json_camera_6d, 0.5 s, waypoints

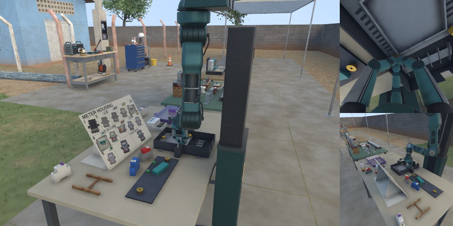R 69 164 1290, 11 95 31, 98 -14 11, 0, tips 0 -6 152, 7 4 152, -6 4 152. Base. Camera 646, 0 -94 -34
{"arm": {"position": [0.069, 0.164, 1.290], "rotation": [-0.145, -0.289, 0.946, 0.984, -0.145, 0.106], "gripper": 0.000, "thumb": [0.000, -0.006, 0.152], "index": [0.007, 0.004, 0.152], "middle": [-0.006, 0.004, 0.152]}, "base": [0.000, 0.000, 0.000]}

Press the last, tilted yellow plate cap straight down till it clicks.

{"arm": {"position": [0.097, 0.131, 1.356], "rotation": [0.418, -0.289, 0.861, 0.908, 0.091, -0.410], "gripper": 0.005, "thumb": [0.000, 0.008, 0.144], "index": [-0.012, -0.006, 0.140], "middle": [0.011, -0.006, 0.140]}, "base": [0.000, 0.000, 0.000]}
